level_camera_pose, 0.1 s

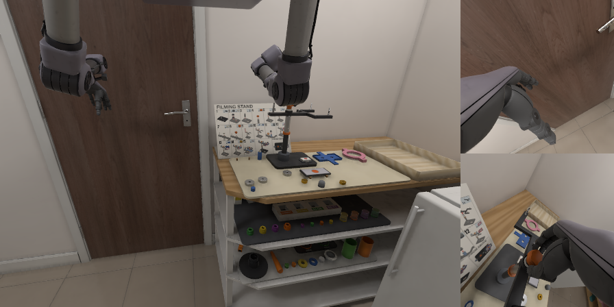R 276 164 1002, 0 100 0, 98 0 18, 32, tips 14 22 124, 22 69 125, 5 69 125, -12 42 56, -28 40 51. L -580 199 982, 0 100 0, 19 0 -98, 96, tips 15 12 123, 26 -105 124, 5 -106 125, -16 -106 122, -40 -102 103. Base. Camera 471, 0 38 92, 100 -1 0
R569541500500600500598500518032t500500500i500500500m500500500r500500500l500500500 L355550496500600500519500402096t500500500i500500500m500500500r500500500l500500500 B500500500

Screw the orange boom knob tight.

R569541500500600499594500535032t500499500i500501500m500501500l500500501
